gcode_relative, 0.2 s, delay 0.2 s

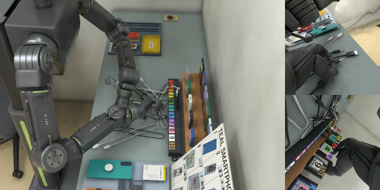R 487 -83 105, 98 -12 -14, 12 99 0, 13, tips 14 21 91, 14 58 91, 5 37 63, -9 34 55, -18 32 50. L 272 -67 10, -37 -8 -93, -21 98 0, 0, tips 15 -29 90, 16 -46 92, 5 -37 54, -8 -36 48, -18 -35 44. Base. Camera 492 -991 1109, -7 70 -71, 99 11 0

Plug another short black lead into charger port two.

T1 G91 G1 X0.0 Y0.0 Z0.0 A0.0 B0.0 C0.0 S13.4
T2 G91 G1 X-0.1 Y0.3 Z-0.6 A0.0 B0.0 C0.0 S0.8
T2 M100 (thumb) 0.7 5.0 1.5
T2 M100 (index) -0.5 -4.6 2.0
T2 M100 (ring) 0.2 0.1 1.1
